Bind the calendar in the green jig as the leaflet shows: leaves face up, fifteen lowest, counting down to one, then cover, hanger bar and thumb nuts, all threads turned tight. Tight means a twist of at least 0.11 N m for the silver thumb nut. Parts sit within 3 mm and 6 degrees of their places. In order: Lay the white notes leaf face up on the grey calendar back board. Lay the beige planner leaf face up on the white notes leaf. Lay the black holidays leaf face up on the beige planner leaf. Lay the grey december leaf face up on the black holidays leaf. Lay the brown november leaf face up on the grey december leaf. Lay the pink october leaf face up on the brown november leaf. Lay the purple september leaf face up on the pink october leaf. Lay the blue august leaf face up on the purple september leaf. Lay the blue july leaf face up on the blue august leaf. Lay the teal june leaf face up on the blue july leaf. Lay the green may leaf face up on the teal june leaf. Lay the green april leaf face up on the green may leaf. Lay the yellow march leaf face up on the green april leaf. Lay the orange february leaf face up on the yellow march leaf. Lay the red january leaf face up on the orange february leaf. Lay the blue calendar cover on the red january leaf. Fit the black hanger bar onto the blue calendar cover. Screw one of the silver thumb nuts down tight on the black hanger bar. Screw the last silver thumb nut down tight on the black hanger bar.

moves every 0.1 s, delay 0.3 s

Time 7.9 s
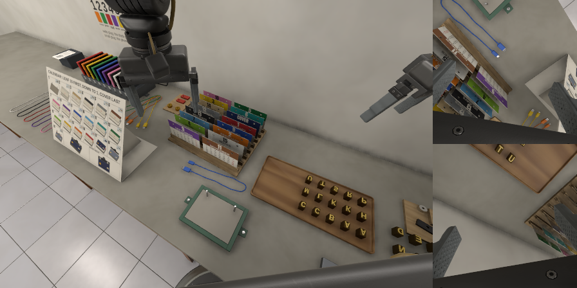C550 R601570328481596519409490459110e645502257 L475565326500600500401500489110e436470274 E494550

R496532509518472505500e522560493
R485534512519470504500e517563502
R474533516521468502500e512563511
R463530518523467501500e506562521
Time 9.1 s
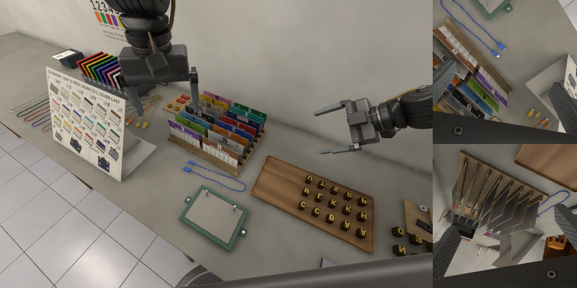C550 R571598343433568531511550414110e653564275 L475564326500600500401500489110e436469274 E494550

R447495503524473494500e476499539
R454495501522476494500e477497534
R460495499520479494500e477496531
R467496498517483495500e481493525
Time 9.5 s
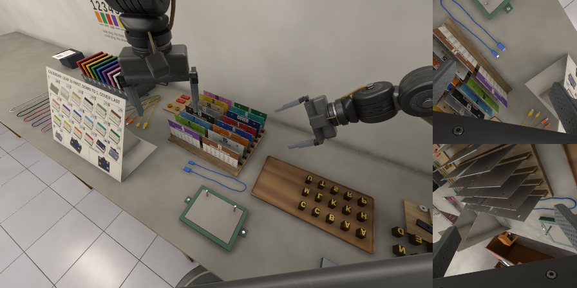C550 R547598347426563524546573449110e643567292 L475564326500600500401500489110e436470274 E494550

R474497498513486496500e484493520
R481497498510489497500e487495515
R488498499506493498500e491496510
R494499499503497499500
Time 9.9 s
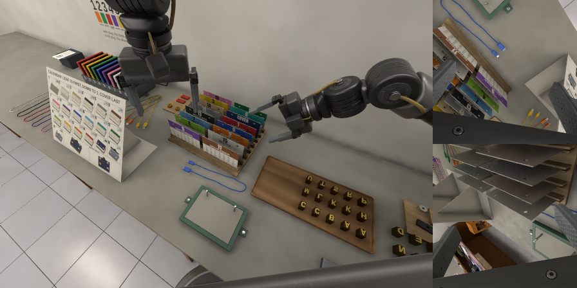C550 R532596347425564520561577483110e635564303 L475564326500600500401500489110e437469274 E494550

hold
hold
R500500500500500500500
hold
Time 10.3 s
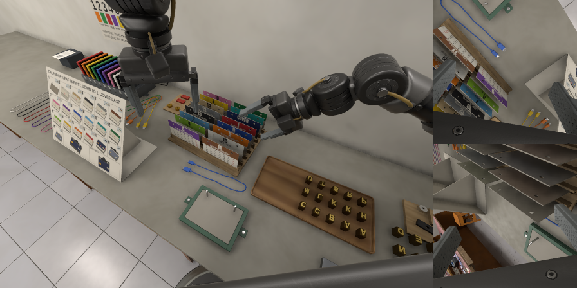C550 R528596346425564518564576495110e633564306 L475565326500600500401500489110e437469274 E494550

hold
R497501500502498499500
R491503501506495497500e493495508
R482507502512489494500e485490516
R474510503518483490500e476484524
R468513504523478486500e470477528
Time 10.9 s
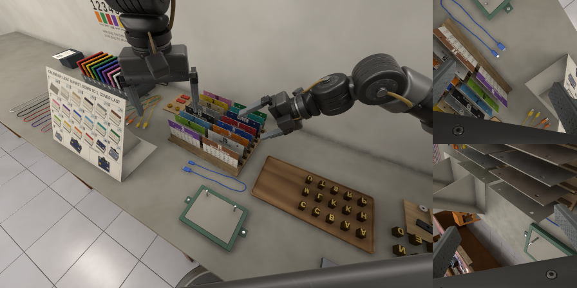C550 R527596346426564518565576497110e632563307 L475564326500600500401500489110e436470274 E494550

R468516505528475483500e464472530
R472517506530473481500e460467527
R478517507531472479500e459465525
R485514510529474478500e463463520
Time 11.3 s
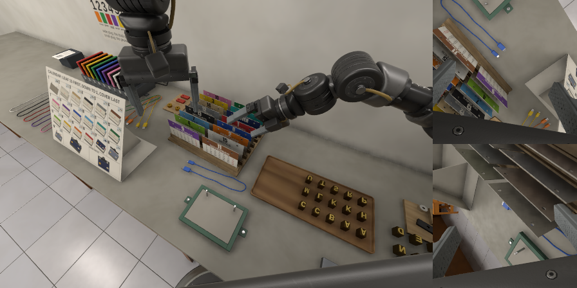C550 R517600348431570518572562532110e621555317 L475564326500600500401500489110e436469274 E494550

R492512511525478480500e467464514
R497507511520483483500e474469509
R500504508513489489500e482480505
R501502504506495494500
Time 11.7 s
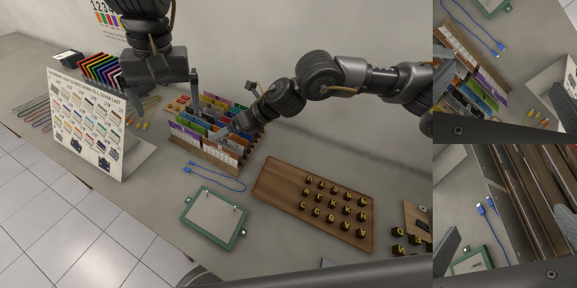C550 R509607351445579525564521574110e606542325 L475565326500600500401500489110e437470274 E494550

hold
R500500500500500500500
hold
hold
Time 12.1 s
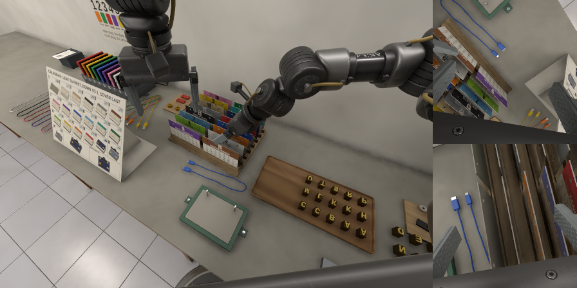C550 R509608354452582531554500584110e602536327 L475564326500600500401500489110e437469274 E494550

hold
R500500500500500500460 L501502498500493500500e495503505
R501500500500500500460 L503506495500484500500e489507510
R500500500500500500460 L504510492500474500500e483512517
R500500500500500500460 L505513489500467500500e484512517
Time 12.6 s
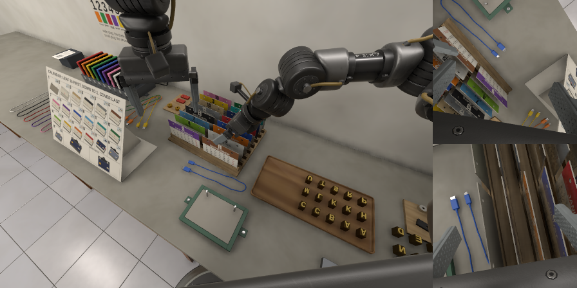C550 R508608354452582531554500584110e602536326 L475564326500600500401500489110e436470274 E494550

R499499500500500500460 L505514488500463500500
R500500500500500500460 L506515487500462500500
R500500499500500500471 L507515487500462500500
L507515487500462500500
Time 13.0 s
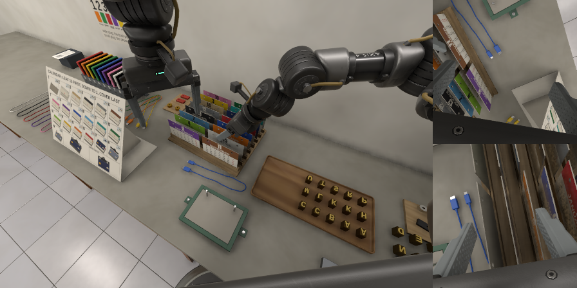C550 R509608354452582531554500584056e602536326 L476568323500600500412500453110e430474280 E494550

L506516487500462500500
L506515488500462500500e500507509
L506515488500462500500e501506508
L506515487500462500500e502507509
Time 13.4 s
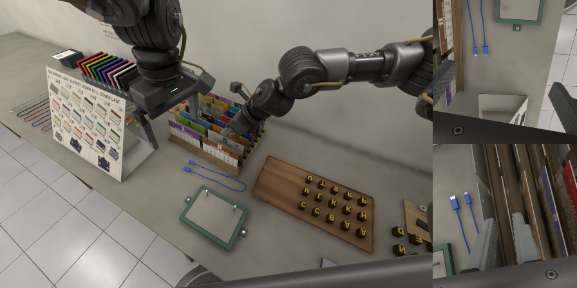C550 R508608354452582531554500584020e602536326 L479574318500600500447500416110e429477285 E494550

L506515487500462500500e501508510
L506515487500462500500e502508510
L506515487500462500500e504509510
L506516487500461500500e505509510
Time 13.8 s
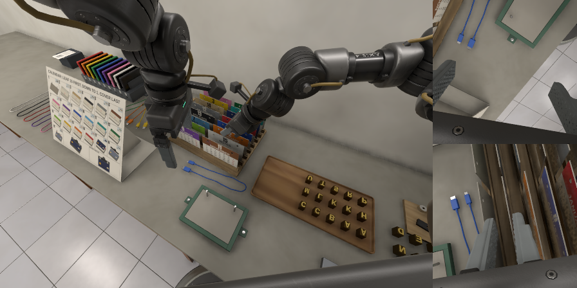C550 R508608354452582531554500584020e602536326 L481581313500600500495500400110e430480288 E494550

L506515488500462500500e505509509
L506515488500462500500e506509509
L506515487500462500500e507509509
L507515487500462500500e508509509
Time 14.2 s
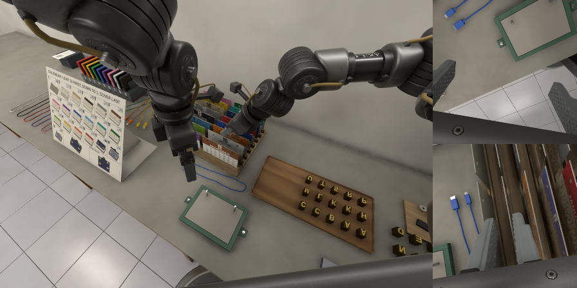C550 R508608354452582531554500584020e602537326 L484587308500600500545500411110e431484292 E494550

L507515487500462500500e509509509
L506515487500462500500e509509508
L506515487500461500500e510508508
L506515487500461500500
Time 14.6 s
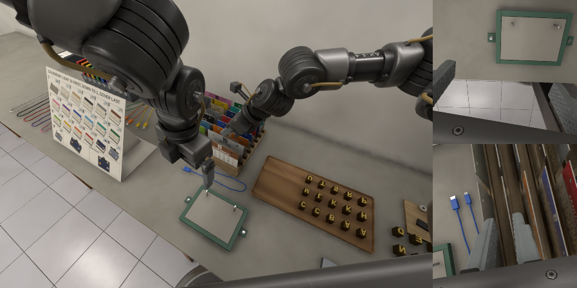C550 R508608354452582531554500584020e602536326 L486592303500600500583500445110e435487296 E494550

L506515488500462500500
L506515488500462500500
L506515487500462500500e514509506
L506515487501462500500e515508505
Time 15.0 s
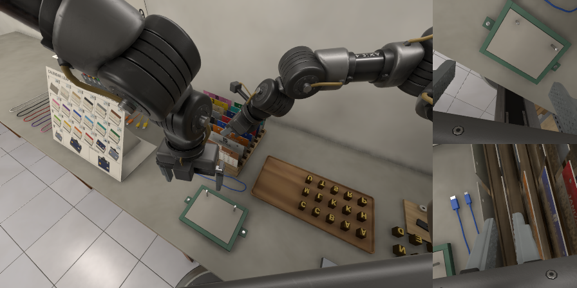C550 R508608354452582531554500584020e602536326 L489598298500600500600500494110e439491299 E494550

L506515487500462500500e516509505
L506515487500461500500e515510506
L506516488500462500500e516511506
R500500500 L506519488500463500500e517513507
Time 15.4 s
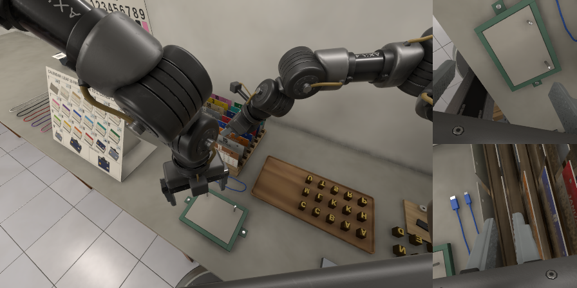C550 R508608354452582531554500584020e602536326 L491604293500600500590500544110e445495301 E494550

L504522491500473500500
L503525494500484500500
L501521497500493500500
L500514499
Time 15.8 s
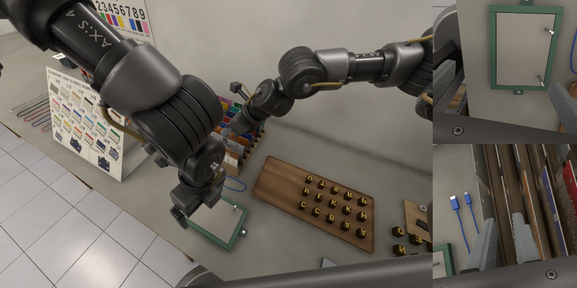C550 R508608354452582531554500584020e602536326 L493611289500600500557500582110e451500304 E494550

L499506501
hold
hold
hold
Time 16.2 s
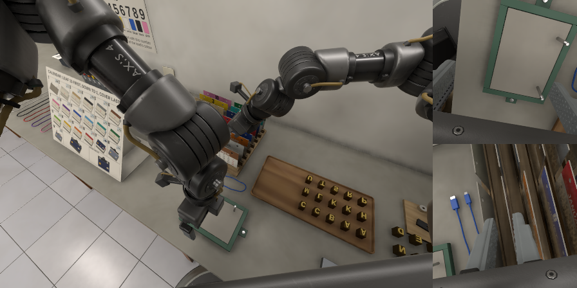C550 R508608354452582531554500584020e602536326 L494619288500600500549500587110e454506307 E494550

R501513501499500500500
R502527503499500501500
R502535502
R501531502
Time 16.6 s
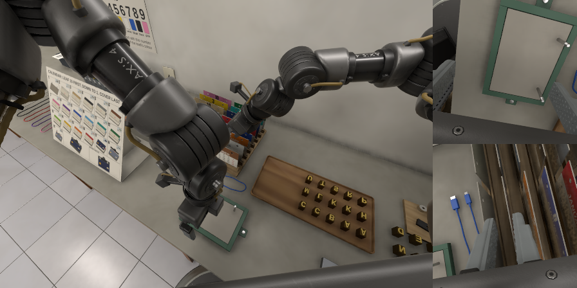C550 R508609354452582531554500584020e602537327 L494619288500600500549500587110e454506307 E494550

R500524500
R500517499
R500509499
R500505500499500500480
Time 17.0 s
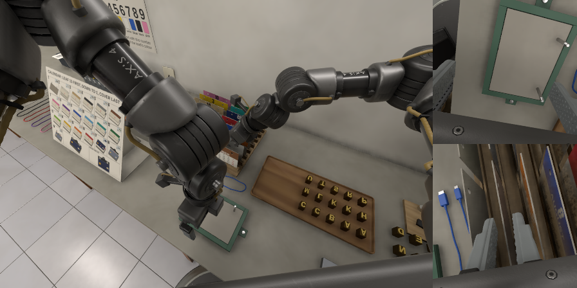C550 R509622354451582530554502584020e602547327 L494619288500600500549500587110e454506307 E494550

R500502500
R500502500
hold
hold
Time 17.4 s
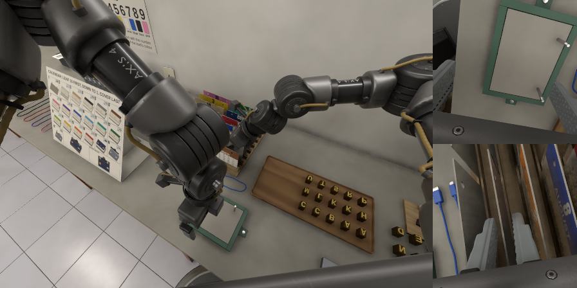C550 R509624355451582529554502584005e602549327 L494619288500600500549500587110e454506307 E494550

R500501500
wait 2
R500500500 L500500501
R500493500 L500497507502500498500
R500483500e500483499 L499494515505500497500
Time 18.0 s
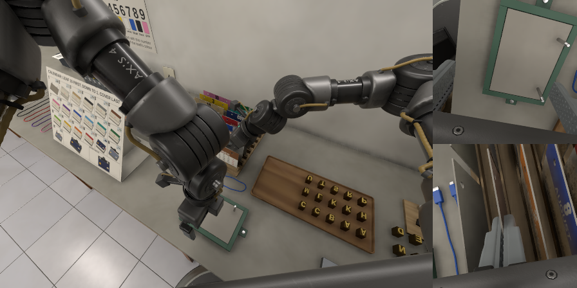C550 R509624354451582529554502584001e602549327 L494619288500600500549500587110e454506307 E494550

R499464500 L498488528509500495500
R499450500 L497484537511501493500e478487496
R499441500 L497481544513501492500e473487497
R499443500500500500500 L497482545514501492500e473490498
R497452502495500503500 L497482545514500492500e472495498
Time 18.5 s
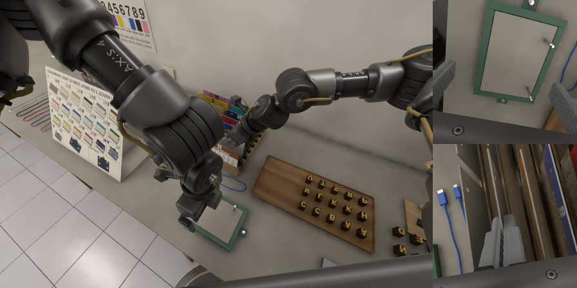C550 R509615354451582530554502584001e602539326 L493615295504600508549491587110e448502306 E494550

R494464504490500506500 L497481546514500492500e471495498
R492483506486500509500 L497481546514500492500e471498498
R490496507484499510500 L497481546514501492500e471500499
R489503508483499511500 L498480546514501492500
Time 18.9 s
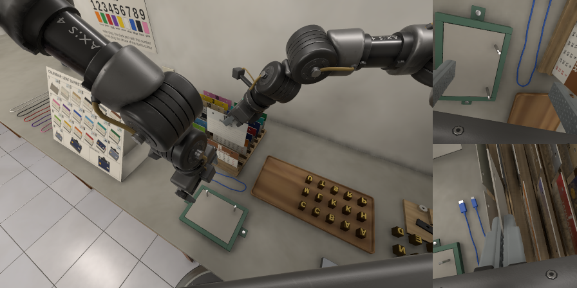C550 R508595355449582527554507584001e604528324 L492609313515595526548470583110e437499305 E494550

R489504508483499511500 L497480545514501492500
R489504508483500511500 L497480544514500492500
R489503507483500511500 L497480544514500492500
R489503507482499511500 L498482545514500492500e474513502
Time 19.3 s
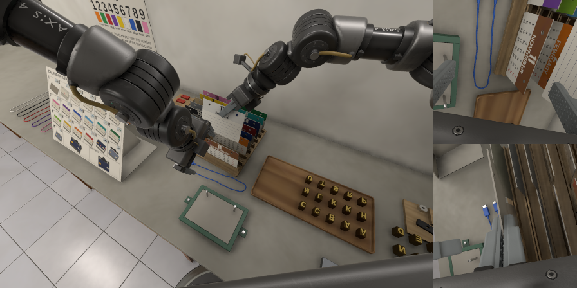C550 R504593357438578509551531580001e604534325 L491601331525587542545451575110e425500305 E494550

R490503507483499511500 L500487544512501492500e477516504
R492503507486500509500 L503497535509501495500
R494502505490500507500 L505504525505500497500
R496501503494500505500 L506508513
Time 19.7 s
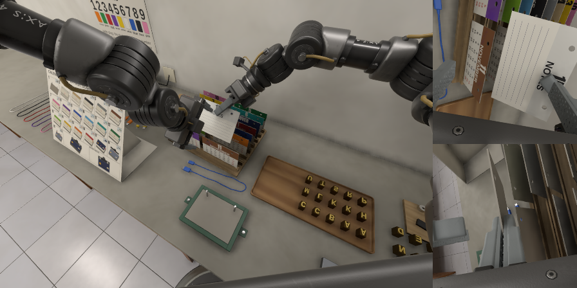C550 R500594360427568490544556570001e601542328 L490594348534575557539434564110e415505306 E494550

R498499501496500503500 L504505507
L502502502
hold
R500500500
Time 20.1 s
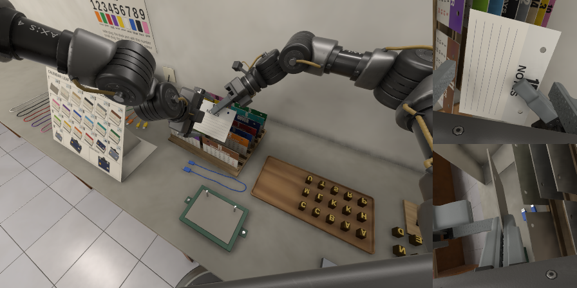C550 R498595362422560482538569562001e599547328 L492595357537570561536428560110e415511308 E494550

hold
hold
hold
L503505503500501500500
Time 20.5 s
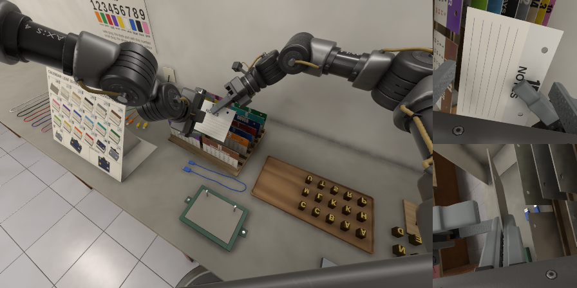C550 R498595362421559481538570561001e599547329 L492595358537570561536428560110e415511309 E494550

L505510506
L505511508
L504508507
L502505504
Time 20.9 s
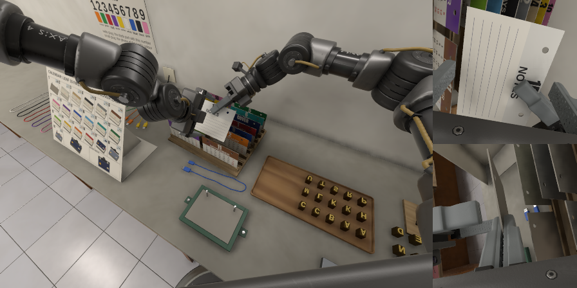C550 R498595362421559481538570561001e599547329 L493597359538570561537428559110e415513310 E494550

L501502501
L500500500
hold
L500500500500500499487
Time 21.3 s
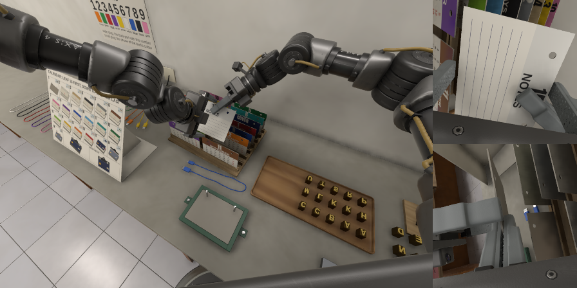C550 R498595362421559481538570561001e599547329 L494600361538570561537428559110e416515311 E494550

hold
hold
hold
hold
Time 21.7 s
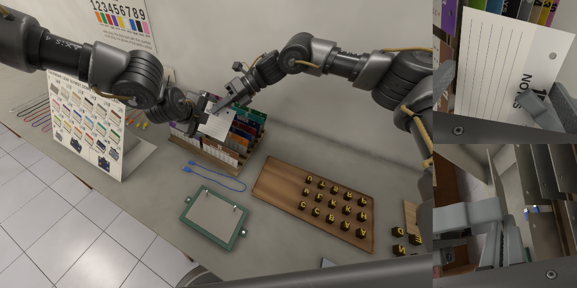C550 R498595362421559481538570561001e599547329 L494600361538569561536428559110e416515311 E494550

hold
hold
hold
R500500500500500500519 L500500500500500500504
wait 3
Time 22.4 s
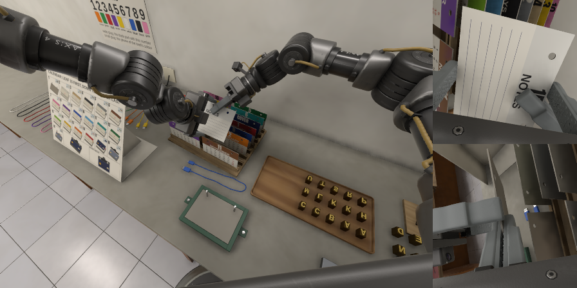C550 R498595362421559481538570561001e599547329 L494600361538569561536428559104e416516311 E494550

R505496501 L498504495500500501500
R514489503 L494512487
R521484511503500499500 L492519473496500503500e502502501
R521485522508500496500 L493522458491500505500e512493499
